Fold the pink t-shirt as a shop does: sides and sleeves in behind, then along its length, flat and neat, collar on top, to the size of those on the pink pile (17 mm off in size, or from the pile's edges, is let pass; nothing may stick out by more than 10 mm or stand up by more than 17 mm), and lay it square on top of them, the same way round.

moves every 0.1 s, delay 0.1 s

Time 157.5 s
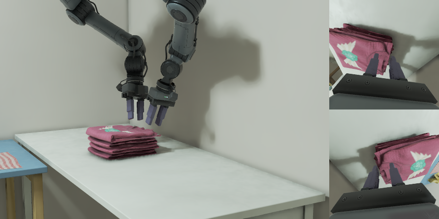C508 R486581712470594514419482444032e514477639 L469581737503594466581518556032e411476788

R486501490500499495500 L486501491504501498500
R486502490500499495500 L485502491504500498500
R485503489500500496500 L484503491504500499500
R485504490500500496500 L485505490504500499500
R488505492500500495500 L489505491504500498500
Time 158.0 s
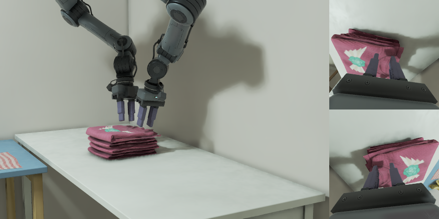C508 R479582707478596514418489444032e514479635 L461582733505596474582511556032e405478790

R491506494500500495500 L491506493504501498500
R494506496 L494506497503501499500
R498506498500500499500 L498506498
R499506500 L499506499
R499506500 L499506499
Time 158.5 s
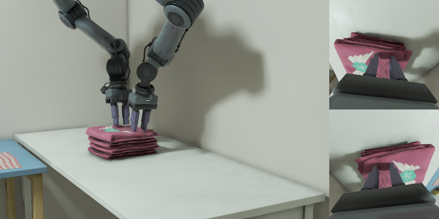C508 R474585704484598514417495444032e512481633 L457585730507598480583505556032e403480788

R499506499 L499506500
R499506499 L500505500
R499505500 L500505499
R500504501 L499504500
L500503501
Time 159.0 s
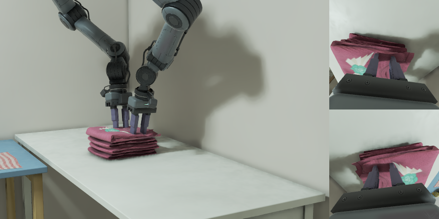C508 R474588704484598514417495444032e511482634 L456588729507598479583505556032e403481787

R501501501 L501501501
R502501501 L502501501
R503500501 L502501502
R503500502 L503500502
R503500502 L503500502
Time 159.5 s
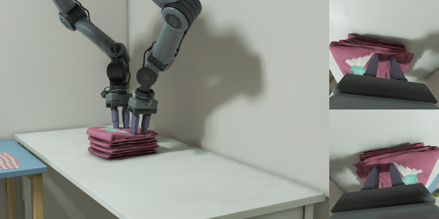C508 R474589704484598514418494444032e511482634 L457589730507598479583506556032e404482787

R503500502 L503500502
hold
hold
L501501501
hold
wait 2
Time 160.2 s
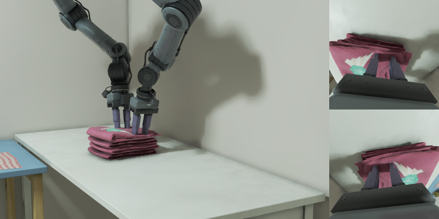C508 R475589705484598514418494444032e511482634 L458589730507598479583506556032e404481787

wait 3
R501500501 L501499501
R502500501 L502499501
R502500502 L503499501
R502500501 L502500501
R502500501 L502500501
R502500501 L502500501
